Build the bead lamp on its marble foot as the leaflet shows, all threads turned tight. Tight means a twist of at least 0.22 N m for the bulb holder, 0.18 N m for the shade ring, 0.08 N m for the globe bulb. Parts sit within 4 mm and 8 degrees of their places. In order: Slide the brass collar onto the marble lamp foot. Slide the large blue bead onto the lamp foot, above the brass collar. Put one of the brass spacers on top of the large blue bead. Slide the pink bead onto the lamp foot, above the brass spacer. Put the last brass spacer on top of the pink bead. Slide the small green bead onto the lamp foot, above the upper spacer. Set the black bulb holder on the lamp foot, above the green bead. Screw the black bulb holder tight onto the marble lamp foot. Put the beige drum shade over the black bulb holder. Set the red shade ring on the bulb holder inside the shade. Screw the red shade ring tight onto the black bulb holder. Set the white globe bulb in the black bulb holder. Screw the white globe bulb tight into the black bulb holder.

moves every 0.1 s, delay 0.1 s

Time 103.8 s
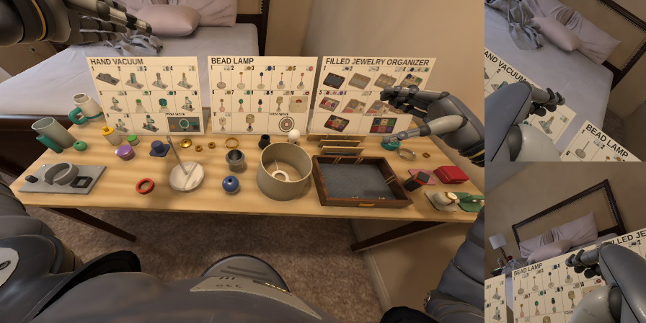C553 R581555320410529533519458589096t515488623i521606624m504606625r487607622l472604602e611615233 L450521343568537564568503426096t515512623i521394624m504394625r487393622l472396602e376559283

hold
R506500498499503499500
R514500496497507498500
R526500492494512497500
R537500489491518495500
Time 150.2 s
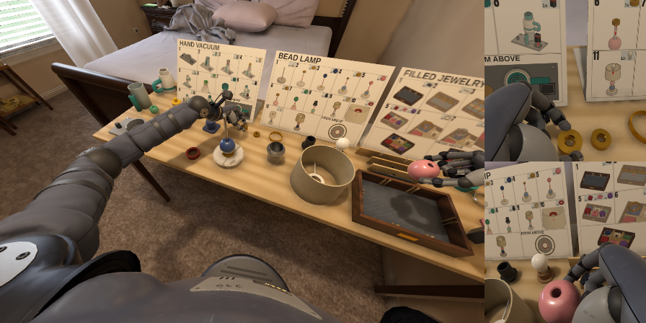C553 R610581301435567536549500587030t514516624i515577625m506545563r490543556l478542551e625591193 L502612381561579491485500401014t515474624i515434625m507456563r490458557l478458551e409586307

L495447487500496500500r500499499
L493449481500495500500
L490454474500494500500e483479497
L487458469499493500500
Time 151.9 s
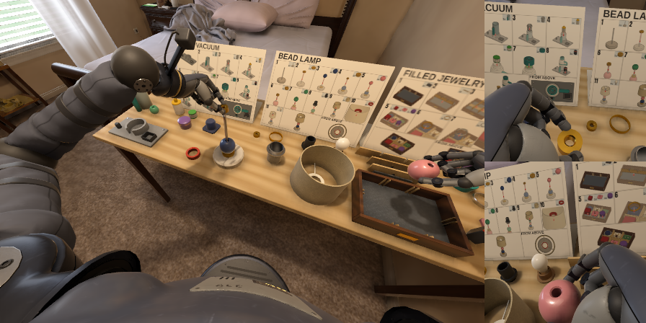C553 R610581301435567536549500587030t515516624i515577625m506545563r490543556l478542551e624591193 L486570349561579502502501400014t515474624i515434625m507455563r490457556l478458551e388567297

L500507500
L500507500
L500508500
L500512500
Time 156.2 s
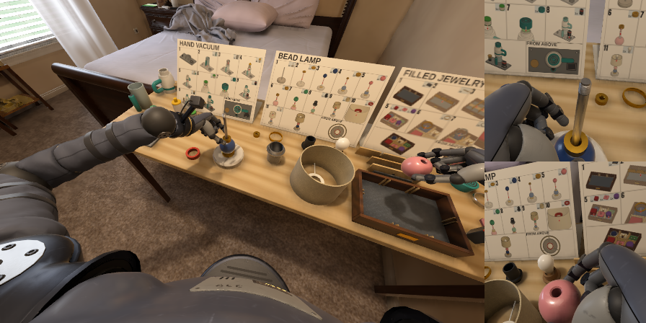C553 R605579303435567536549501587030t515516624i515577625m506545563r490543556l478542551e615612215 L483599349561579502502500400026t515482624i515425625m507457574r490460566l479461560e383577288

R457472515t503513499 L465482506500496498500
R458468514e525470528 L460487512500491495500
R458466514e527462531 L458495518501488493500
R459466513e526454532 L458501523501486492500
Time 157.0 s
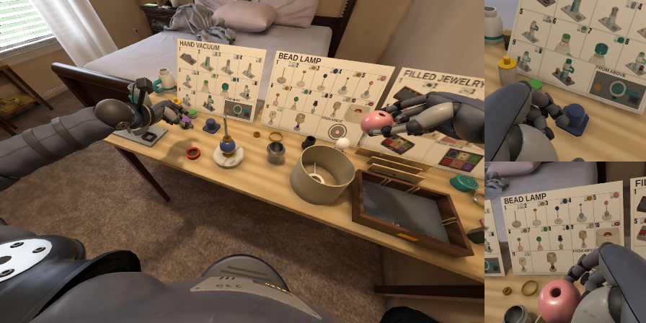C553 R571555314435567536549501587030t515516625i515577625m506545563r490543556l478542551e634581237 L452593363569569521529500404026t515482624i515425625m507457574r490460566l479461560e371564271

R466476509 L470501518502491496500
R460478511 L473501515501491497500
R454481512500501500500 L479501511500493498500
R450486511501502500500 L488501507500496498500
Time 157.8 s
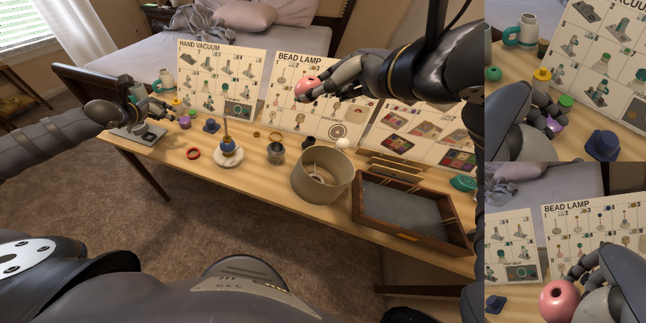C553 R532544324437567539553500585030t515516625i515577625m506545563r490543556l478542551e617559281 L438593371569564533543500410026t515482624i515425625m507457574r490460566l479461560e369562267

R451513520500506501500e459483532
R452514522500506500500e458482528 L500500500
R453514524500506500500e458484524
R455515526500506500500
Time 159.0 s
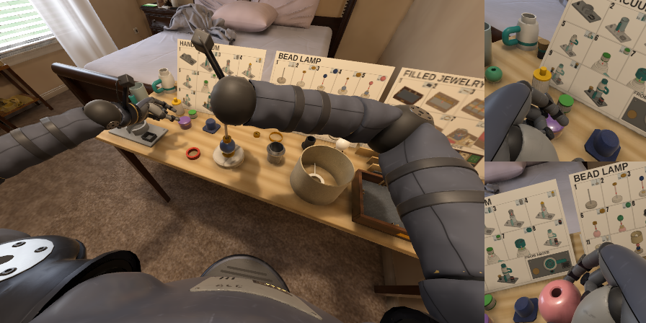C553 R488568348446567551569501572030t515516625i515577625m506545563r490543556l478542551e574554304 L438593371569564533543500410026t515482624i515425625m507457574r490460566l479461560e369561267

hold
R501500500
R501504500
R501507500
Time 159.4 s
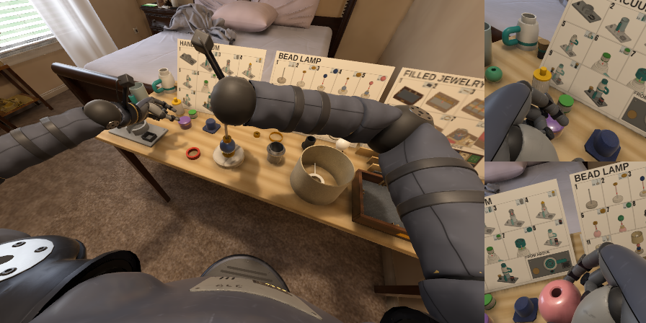C553 R488568348446567551569500572030t515516625i515577625m506545563r490543556l478542551e574554304 L438593371569564533543500410026t515482624i515425625m507457574r490460566l479461560e369561267

R501508500
R501507500
R500507499
R500509499
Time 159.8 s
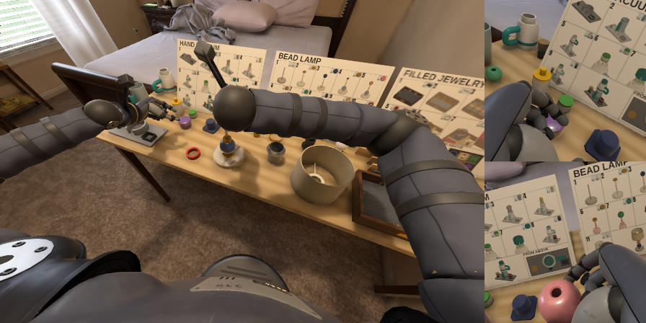C553 R488571348446567551569500572030t515516625i515577625m506545563r490543556l478542551e574556304 L438593371569564533543500410026t515482624i515425625m507457574r490460566l479461560e369561267

R500518499e502508499
R500527500e501511499
R501534500e502517498
R501537500e502521497
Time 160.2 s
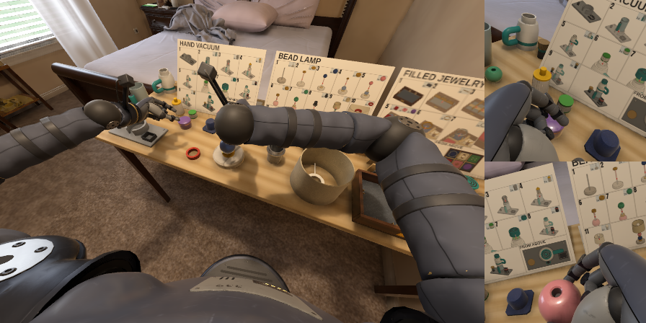C553 R488580348446567551569500572030t515516625i515577625m506545563r490543556l478542551e575559304 L438593371569564533543500410026t515482624i515425625m507457574r490460566l479461560e369561267

R501532499e502517497
R500525499e500512498
R500516500
R500510500t500510499i501490499
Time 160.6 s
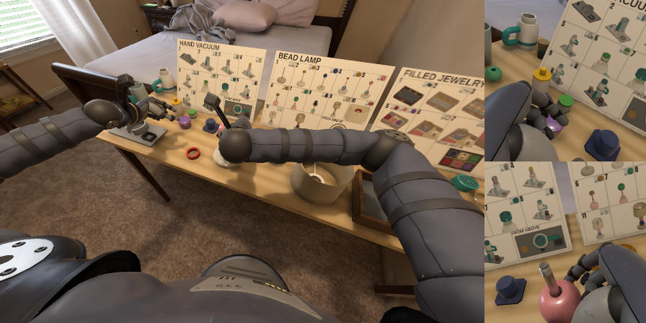C553 R488593348446567551569500572030t515516625i515577625m506545563r490543556l478542551e576567303 L438593371569564533543500410026t515482624i515425625m507457574r490460566l479461560e369561267

R500505499t500503500i500496500
Rt500499500i500501500
Rt500498500i500502500
R500499500t500497500i500503500
Rt500496500i500504500
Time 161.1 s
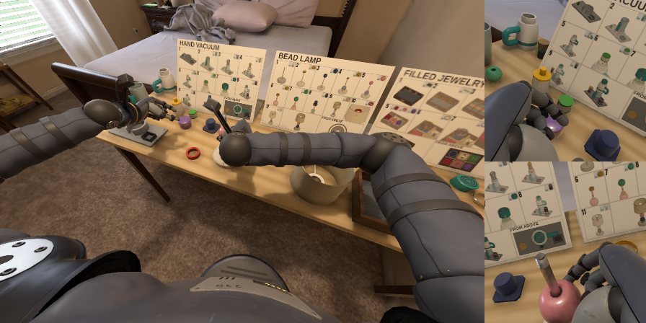C553 R488595348446567551569500572033t514514625i514579626m506545563r490543556l478542551e576568302 L438593371569564533543500410026t515482624i515425625m507457574r490460566l479461560e369561267

Rt501493500i501507500m500499505r500498504l501498502
Rm500498507r500499503l501497503
Rm500499508r500498507l500498505
Rt500499500m500500506r500500504
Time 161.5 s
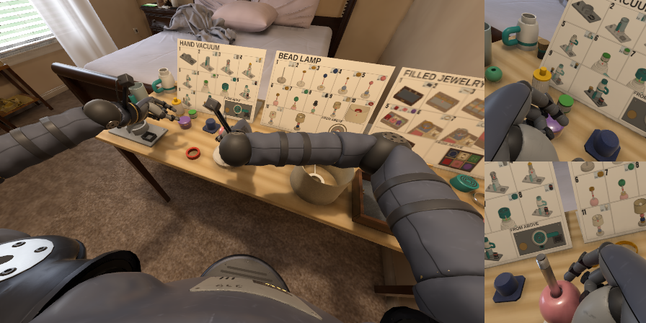C553 R488595348446567551569500572041t515508625i515586626m506543567r490542559l479540553e576568302 L438593371569564533543500410026t515482624i515425625m507457574r490460566l479461560e369561267

Rm500501504r500500504l501500503
Rr500500502l501500502
Rm500500501r500500502
Rm500500501l500500502
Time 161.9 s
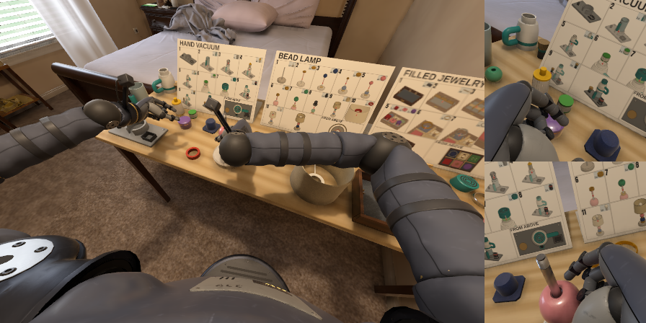C553 R488595348446567551569500572043t515507625i515587626m506544574r490541564l479539558e576568302 L438593371569564533543500410026t515482624i515425625m507457574r490460566l479461560e369561267

Rr500499501
R501499499r500499501 L501500500t500501500i500499500
R504496496r500499501 L508502501500503501500
R508492493 L517504503500508501500i500499500
R514486487 L529508507499513502500
R520481484 L539511509499517503500
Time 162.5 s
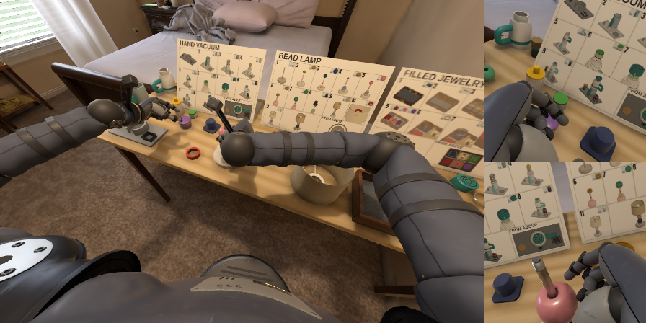C553 R490593347446567551569500572043t515507625i515587626m506544574r490540566l479539559e577568302 L442594372570565529538500407027t515482624i515424625m507457574r490460566l479461560e370563269

R530478488500496500500e533486491 L546512510499519504500
R539478495500492500500e552485482 L548512511499520505500
R545480505500487501500e561488471 L549512511500521505500
R548483512501485501500e565490462 L549513509500521504500
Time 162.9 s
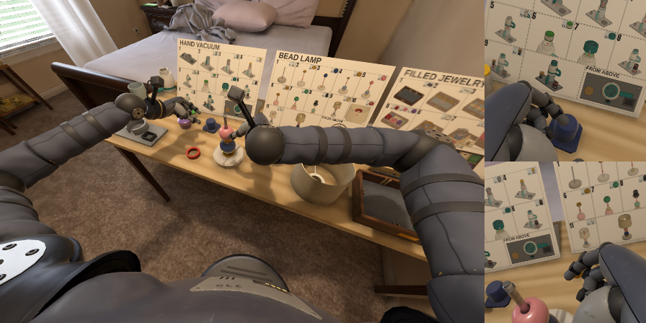C553 R502585342443567548565500576043t515507625i515587626m506544574r490540566l479539559e592563298 L460599375572569508511499401027t515482624i515424625m507457574r490460566l479461560e379573284

R549484514501484501500e561490456 L548513508500521504500
R548483514501484502500e553490453 L548512508501521504500
R548483514501487502500e542490456 L549512506502522504500
R549482514501489501500e533489460 L549512505502522504500
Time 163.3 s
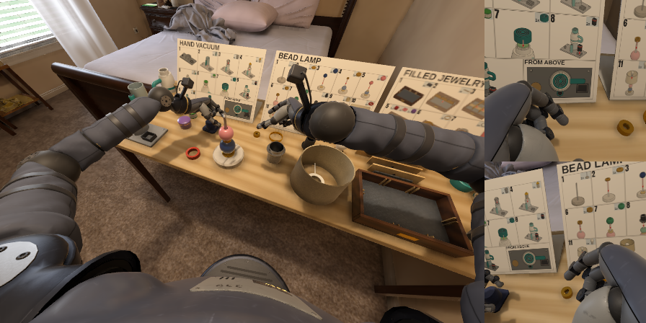C553 R522577347433565534546500589043t515507625i515587626m506544574r490540566l479539559e618559280 L481605378566573485479499402027t515482624i515424625m507457574r490460566l479461560e394579299

R547483513501491501500e524489466 L549512506502522503500
R543484512500493500500 L549512506502521502500
R533488508500495500500 L547513505502520502500
R521491505500497500500 L542514505502519502500
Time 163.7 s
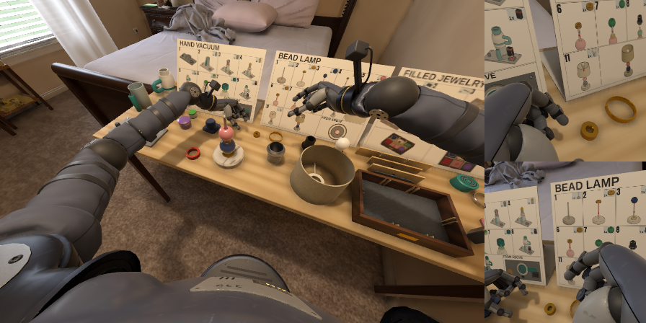C553 R542570352428564525533500594043t515507625i515587626m506544574r490540566l479539559e629554265 L502611380555577466448499415027t515482624i515424625m507457574r490460566l479461560e416582312

R510496503500498500500 L530513503502513502500
L516512501502507501500
L505508501
hold
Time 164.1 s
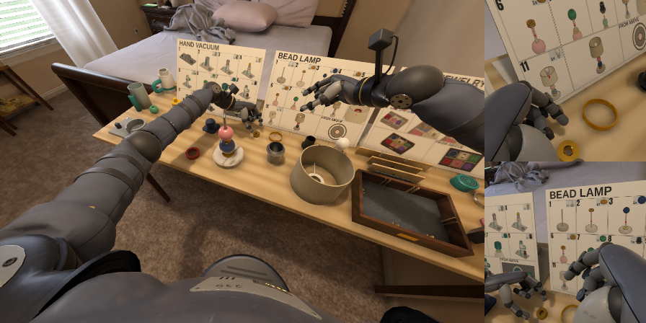C553 R547568354427564523529500596043t515507625i515587626m506544574r490540566l479539559e630553262 L516616381545579457431500427027t515482624i515424625m507457574r490460566l479461560e435582317

hold
hold
L499506500
L499512500
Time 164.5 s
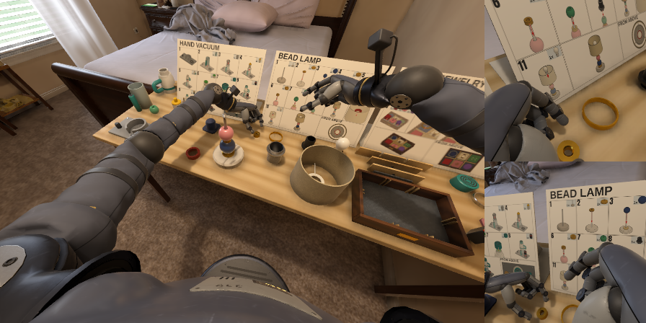C553 R547568354427564523530500596043t515507625i515587626m506544574r490540566l479539559e631553262 L516617381545579458431500428027t515482624i515424625m507457574r490460566l479461560e436582317

L500514500
L500514500
L500512500
L500508500
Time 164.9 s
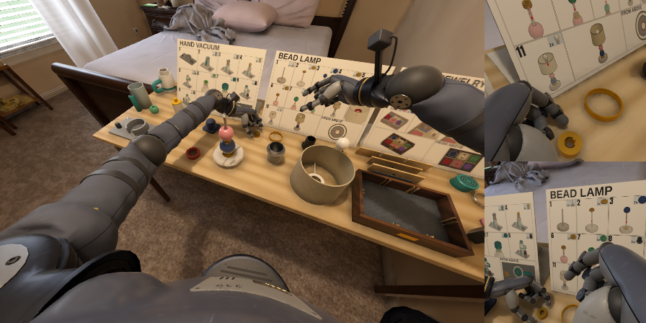C553 R547568354427564523530500596043t515507625i515587626m506544574r490540566l479539559e631553262 L516624381545579458431500428027t515482624i515424625m507457574r490460566l479461560e437584317

L500504500
hold
hold
Lt500495500i500505500
hold
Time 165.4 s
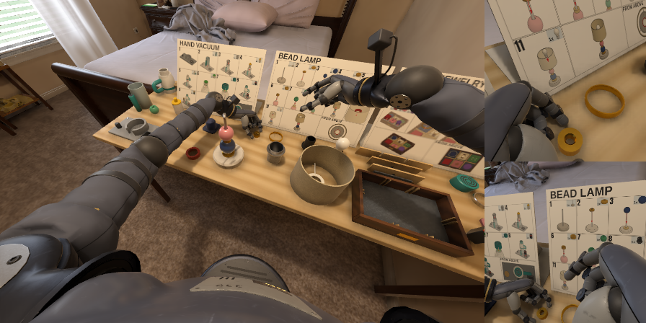C553 R547568354427564523530500596043t515507625i515587626m506544574r490540566l479539559e631553262 L516625381545579458431500428027t515482624i515424625m507457574r490460566l479461560e438585316

hold
Lt500496500i500504500
Li500504500
Lt499496500i500504500
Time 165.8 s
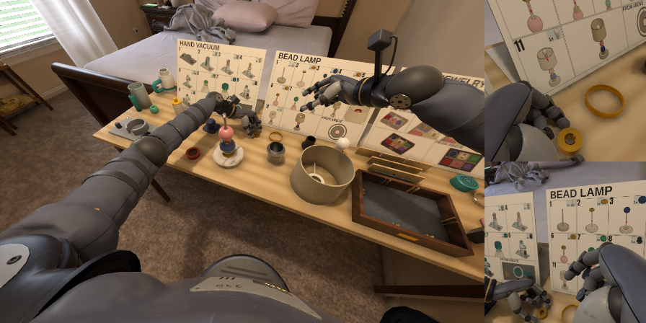C553 R547568354427564523530500596043t515507625i515587626m506544574r490540566l479539559e631553262 L516625381545579458431500428019t516477624i515430625m507457574r490460566l479461560e438585316

Lt499496500i500505500
Lt499496500i500505500
Lt500498499i500502499
Lt500494498i501506498m500500499r500500499l500499499
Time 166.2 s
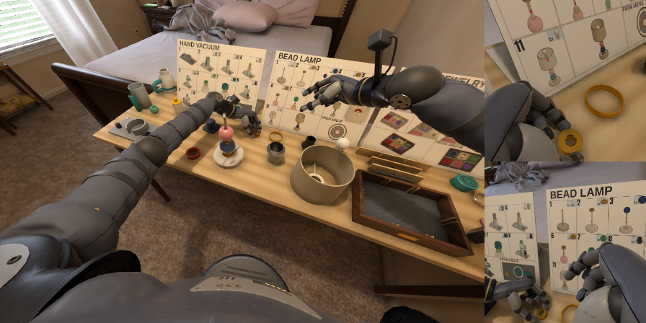C553 R547568354427564523530500596043t515507625i515587626m506544574r490540566l479539559e631553262 L516625381545579458431500427015t515475625i515433626m507457574r490460566l479461560e438585316

Lt500492498i501507498m500500497r500500497l500500497
Lt500495499i500504499
Lm500500497r500500497l500500497
Lm500500497r500500497
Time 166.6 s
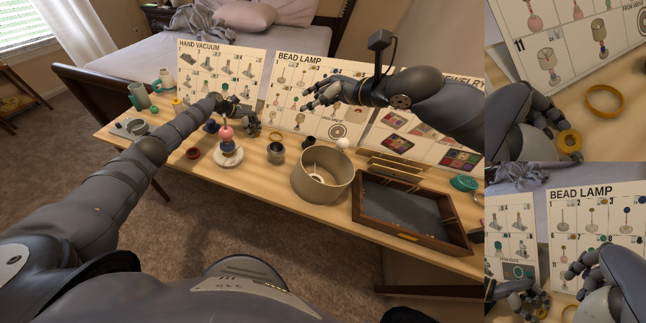C553 R547568354427564523530500596043t515507625i515587626m506544574r490540566l479539559e631553262 L516625381545579458431500427014t515474624i515433625m507457571r490460563l479461557e438585316

Lm500500497r500499498l500499498
hold
hold
L500494500m500499499r500499499
L500486500
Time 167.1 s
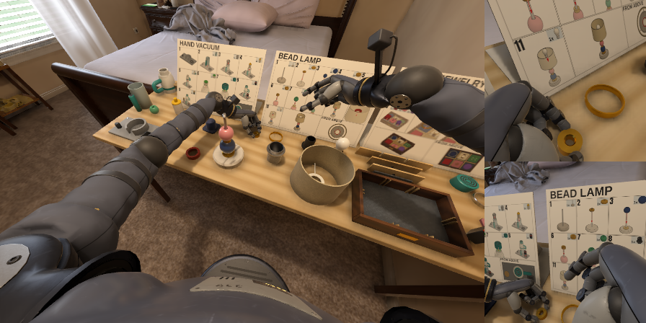C553 R547568354427564523530500596043t515507625i515587626m506544574r490540566l479539559e631553262 L516625381545579458431500427014t515474624i515433625m507457568r490459561l478460555e438585316

L499477499
L497471497e488487504
L491463494
L485457490500499500500
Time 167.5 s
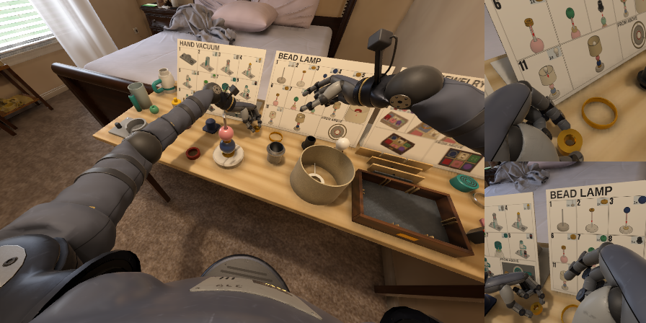C553 R547568354427564523530500596043t515507625i515587626m506544574r490540566l479539559e631553262 L515615381545579458431500427015t515474624i515433625m507456567r490459560l479460555e435582317

L481456486500497500500i501505499l500499499
L479457484500495500500t500494499i501506499m500500499r499500499
L477458482499493500500t500493499i501507499m500500498r499499498l500499498
L477459481499491500500t500492498i501508498m500500497r500499498e462483489
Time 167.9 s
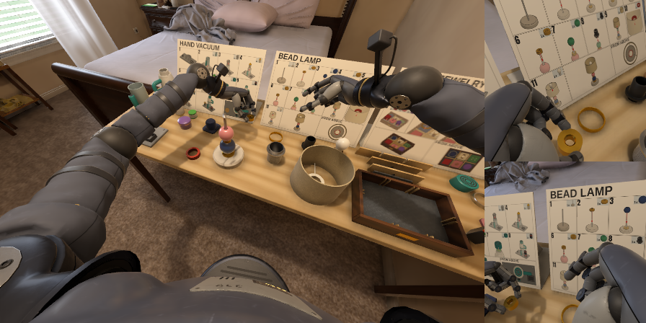C553 R547568354427564523530500596043t515507625i515587626m506544574r490540566l479539559e631553262 L507596375547579461436501423015t515474624i515433625m507456566r490458559l478459554e421577316

L477460479500488500500t500491498i501509498r500499498l500499498
L476461477500486500500t501490497i502510497m500499498r500499498
L476464473499484499500t501490498
L476467470499483499500t501489498i502511498
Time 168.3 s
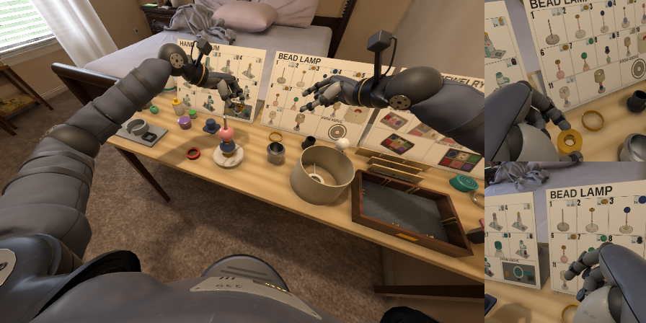C553 R547568354427564523530500596043t515507625i515587626m506544574r490540566l479539559e631553262 L497579365554579471452501412014t515474624i515434625m507455563r490457557l478458552e404569309

L477474466500484500500
L479482466500486500500
L485495474499491500500
L492504486499495500500
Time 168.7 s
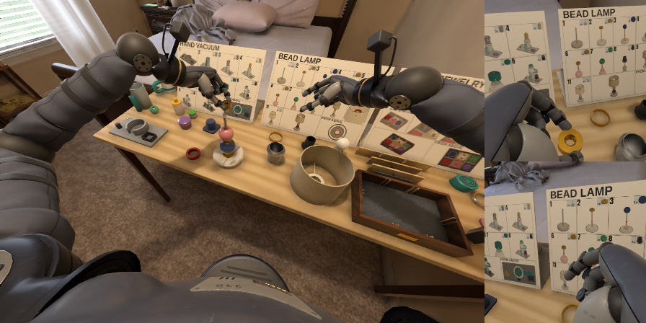C553 R547568354427564523530500596043t515507625i515587626m506544574r490540566l479539559e631553262 L487569352559579485474502404014t515474624i516434626m507455563r490457556l478458551e389563299

L497506495t501491498i501509497
Lt501494499i500505498
Lt501495499i500504499m500501501r500501501l501501501
Lm500501502r500501502
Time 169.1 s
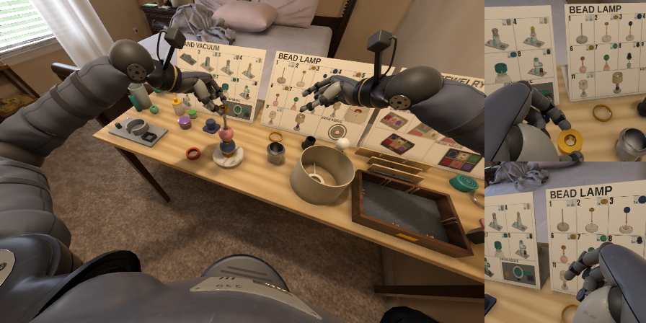C553 R547568354427564523530500596043t515507625i515587626m506544574r490540566l479539559e631553262 L486571349560579486476501403015t516474624i515433625m507455563r490457556l478458551e385563295

Lt500495499m500501503l501501502
L501503499
L502506498
L501508499
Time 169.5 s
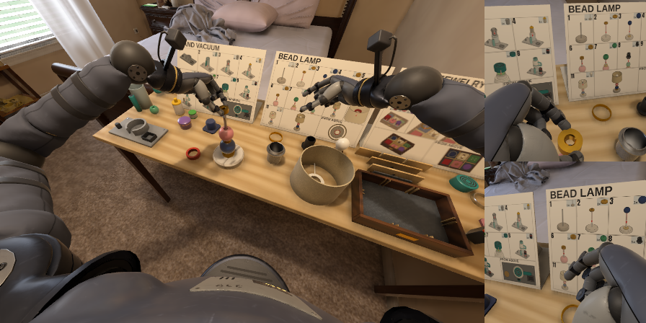C553 R547568354427564523530500596043t515507625i515587626m506544574r490540566l479539559e631553262 L486572349560579486476501403014t516474624i515433626m507456566r490458558l479459553e385563295

L500508500
L500508500
L500509499
L500515499
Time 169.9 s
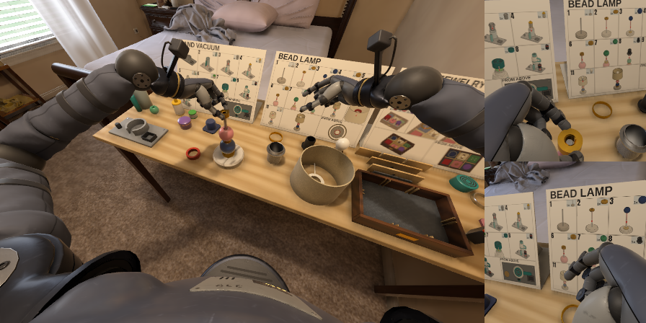C553 R547568354427564523530500596043t515507625i515587626m506544574r490540566l479539559e631553262 L487575349560579486476501403014t516474624i515433626m507456566r490458558l479459553e385565295

L500521500
L500523500e496503495
L500520500e497503496
L500514500
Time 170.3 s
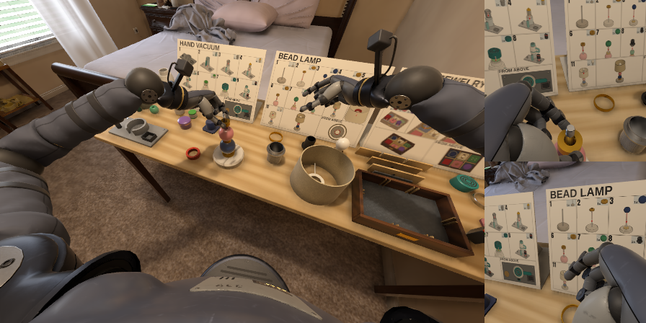C553 R547568354427564523530500596043t515507625i515587626m506544574r490540566l479539559e631553262 L486584349560579486476500403014t515474624i515433626m507456566r490458559l479459553e384566293

L500509500t500497499i500504499r500500501
L499505500t500499500i500501500r500500501
Lt500501500i500499500r500500499
Lt500502500i500498500r500500499
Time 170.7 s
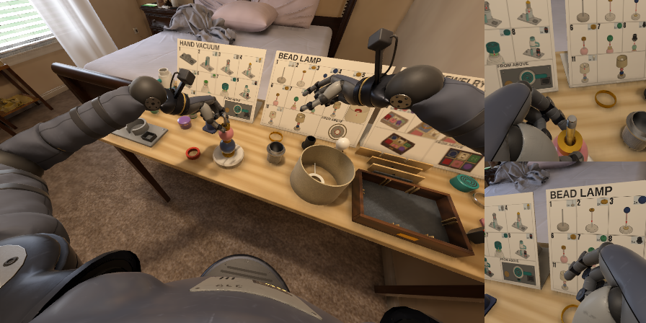C553 R547568354427564523530500596043t515507625i515587626m506544574r490540566l479539559e631553262 L486587349560579486476501403016t515475624i515432626m507456566r490458559l479459554e384568292

Lt500503500i500496500
Lt500504500i500495500
Lt500505500i500494500m500501504r500501503l500501502
Lt500504500m499500505r500502503l500502503
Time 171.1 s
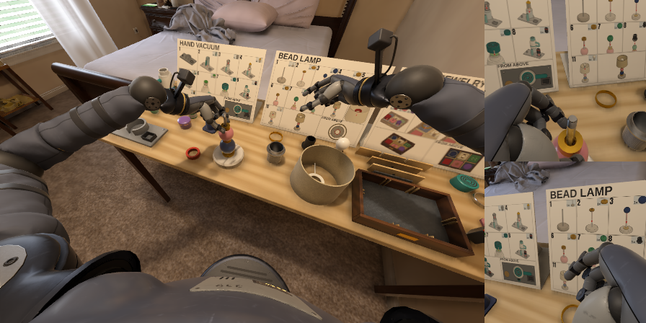C553 R547568354427564523530500596043t515507625i515587626m506544574r490540566l479539559e631553262 L486587349560579486476501403021t515478624i515428626m507456566r490458559l479459554e384568292

Lm499500506r500502504
Lr500501503l501501503
hold
Lm500500502r500500502
Lr500500502l500500501
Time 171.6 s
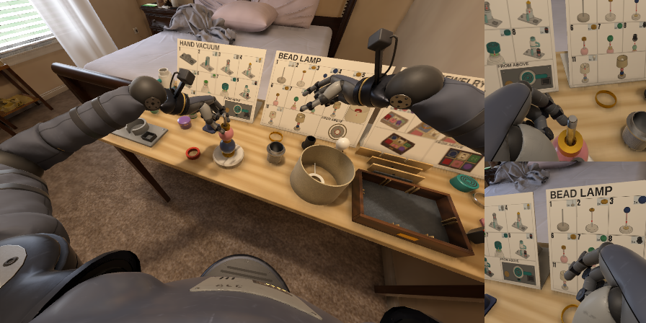C553 R547568354427564523530500596043t515507625i515587626m506544574r490540566l479539559e631553262 L486587349560579486476501403026t515481624i515424626m506457574r490460564l479461558e384568292

Ll500500501
hold
L500499500
L496496501
L489491502
L480484504
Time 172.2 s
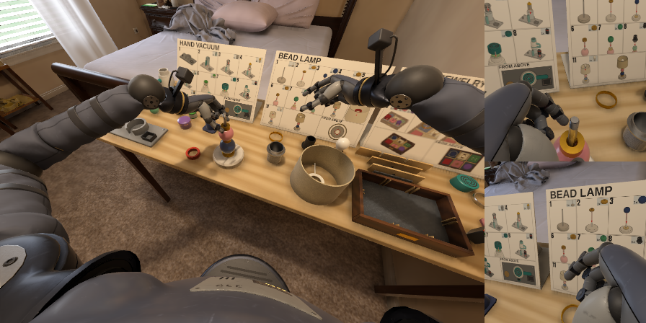C553 R547568354427564523530500596043t515507625i515587626m506544574r490540566l479539559e631553262 L485586349560579486476501403026t515481624i515424626m506457574r490460565l479462559e383568292

L472481508500499500500t500504500i500497500
L464487516499496500500t500509500i500492500
L459497523499492499500
L458506528499489498500
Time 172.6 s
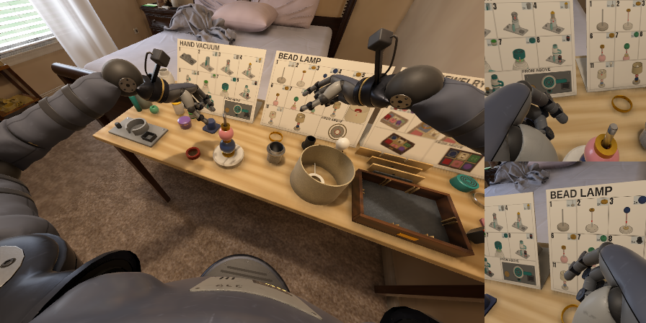C553 R547568354427564523530500596043t515507625i515587626m506544574r490540566l479539559e631553262 L472580355561579488480500402034t515487624i515419626m506456574r490460565l479462559e379564287

L459512531499487498500
L460515532499486498500
L460516532499487498500
L460516531500487499500
